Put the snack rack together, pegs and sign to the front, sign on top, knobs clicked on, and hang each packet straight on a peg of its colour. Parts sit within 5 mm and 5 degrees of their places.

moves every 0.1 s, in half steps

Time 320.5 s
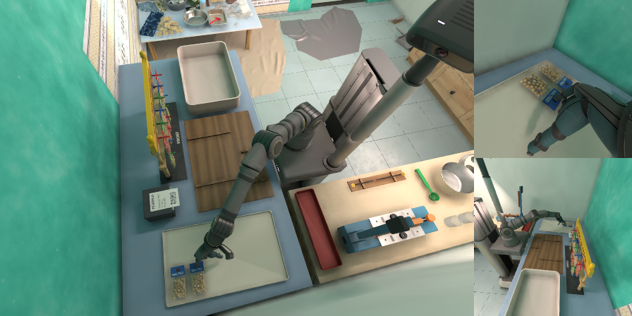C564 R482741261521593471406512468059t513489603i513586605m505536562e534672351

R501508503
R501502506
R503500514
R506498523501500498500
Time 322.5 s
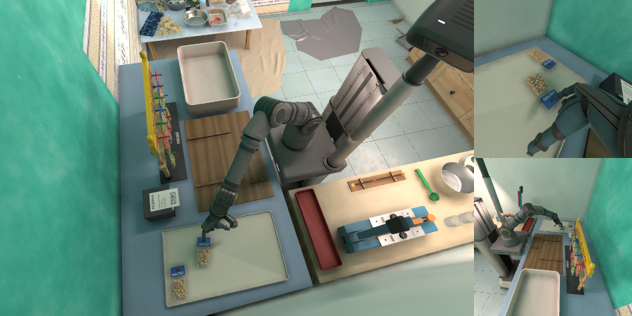C564 R489733286530592474407521469061t513489603i513589604m505536562e534651370

hold
hold
hold
hold
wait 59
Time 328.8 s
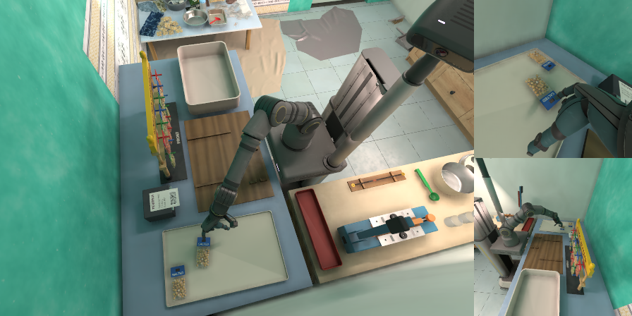C564 R489732286530592474407521469061t513489603i513589604m505536562e534650370

R494502491498504503500t500510502i500489502
R487504479493512507500t500515502
R472512456485524514500t500514501i500491501
R459518439478534521500t500503500i500495500
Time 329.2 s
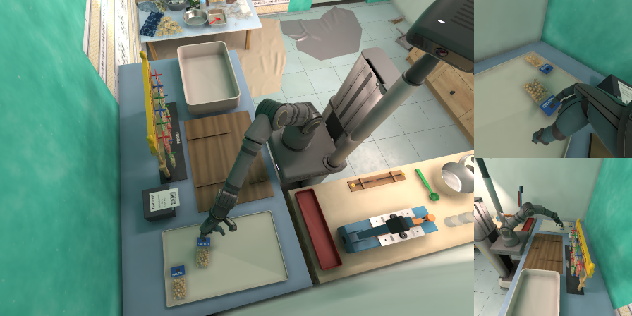C564 R486733282523592468404516475041t513503605i513578605m505536562e535651367

R451522423473542525500t500501499i500495500
R450520417472542527500t500501500i500497500
R459514429477536523500t500503500i500497500m500500498
R471506446482526519500t499500500i500499500m500500501
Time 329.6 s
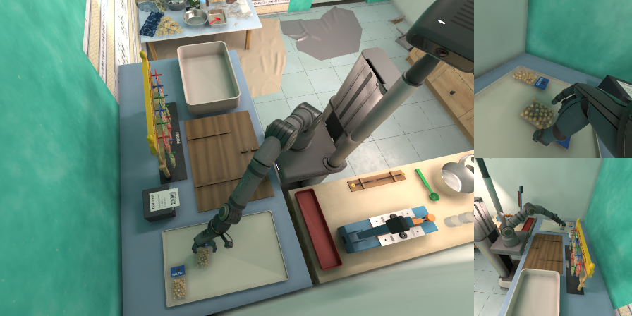C564 R478737269503588453400501495038t513504605i513573605m505536561e543658352

R483502469t500502500i500497500m500500499
Rt500500499i500501500m500500501
Rt500502500i500497500
R497500501499502502500t499500500i500501500
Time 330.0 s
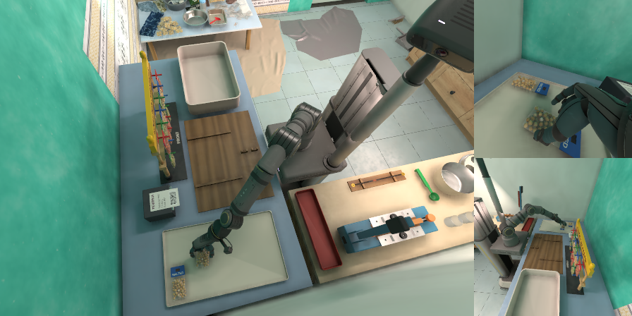C564 R476737266498587450400497500036t513505604i513572605m505536562e546661347

Rt500500501
Rt500499500
hold
hold
R502508501
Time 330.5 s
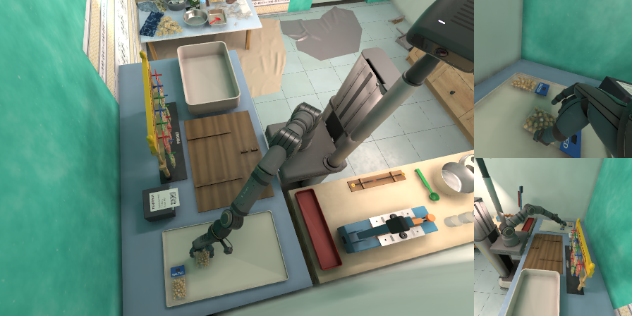C564 R476737266497586450400497501038t513505605i513573605m505536562e546661346

R502516501
R502528501
R499534502t500501500
R499530502
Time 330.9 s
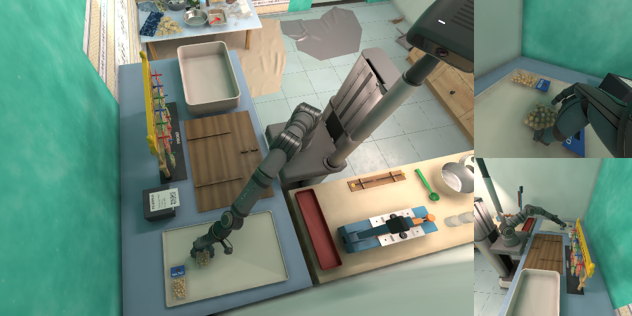C564 R477742266497586450400497501037t513505605i513573605m505536562e547663345

R500524500
R499512502500498500500
hold
hold
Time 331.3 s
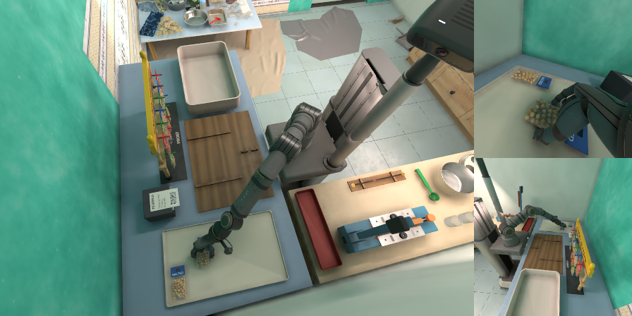C564 R477744266498586450400497500037t514505605i513573605m505536562e547665344

Rt499502500i499497500
Rt499505500i500495500
Ri500495500
Ri500495500
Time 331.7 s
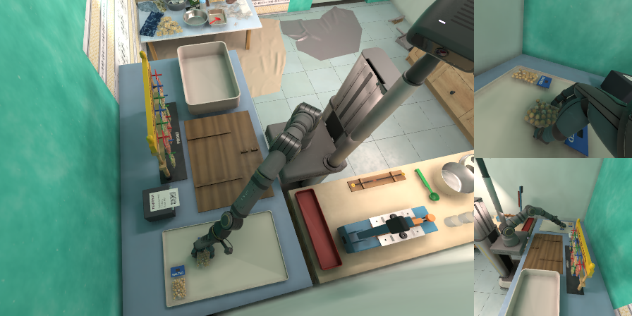C564 R477744266498586450400497500033t514507604i513568605m505536562e547665344

Rt499505500i500495500
Rt499500500i500499500
Rt499504500i500497500m500500499
Rm500500498
hold
Rt499505500m500500498
Rm500500498
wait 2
R499484502
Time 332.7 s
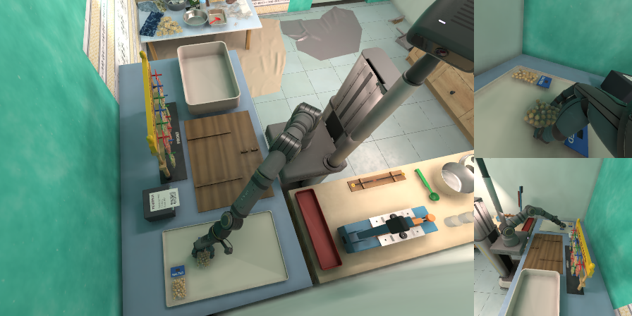C564 R477744266498586450400497500032t514507605i512567605m505536559e547665344

R498466506502500501500
R497448529507492507500
R497440558515482513500
R496444591527470521500
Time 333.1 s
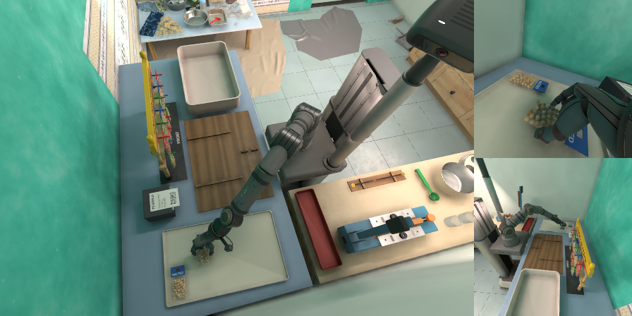C564 R476738269497588452400494496031t513508605i512567606m505536559e548659347

R495448615532462527500
R496458630537456530500
R499462637539454531500e583450503
R498464639542454531500e588466492
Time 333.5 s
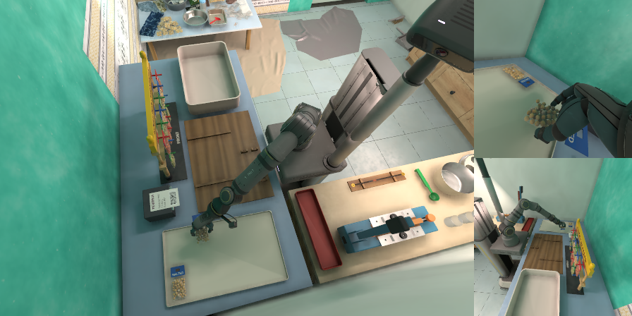C564 R475730289491595469406481471031t513508605i512567606m505536559e556648351

R496460638541456533500
R492462637540456534500
R487466636537454535500
R481474635536452536500e521492502
